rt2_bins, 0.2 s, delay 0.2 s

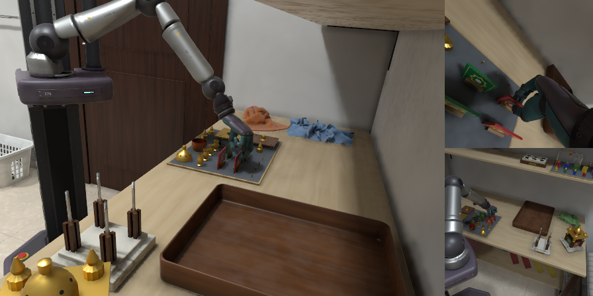R 479 489 64, 10 -14 -99, 79 62 0, 6, tips 15 35 124, 23 56 126, 7 57 125, -10 40 66, -21 39 60. Camera 1263 -113 472, -77 52 -37, 53 84 8

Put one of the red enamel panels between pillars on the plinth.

0 128 128 128 128 128 128 254 128 128 128 128 127 127 128 129 127 128 128 128 128 128 128
